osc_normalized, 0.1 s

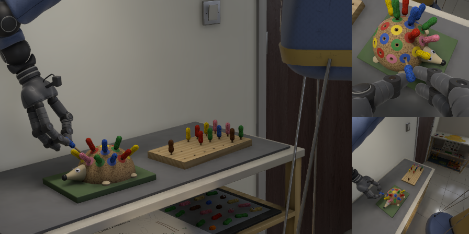R 781 -201 922, -47 3 -88, 17 98 -6, 8, tips 0 -14 177, 15 13 177, -15 20 178. Base. Camera 55 1146 1357, 28 -93 -25, -96 -28 -3

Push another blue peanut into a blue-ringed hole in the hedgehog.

[-0.016, -0.004, -0.013, 0.000, 0.000, 0.000, 1.00, 0.000, 0.000, 0.000, 0.000, 0.000, 0.000, 0.000, 0.000, 0.000, 0.000, 0.000, 0.000]
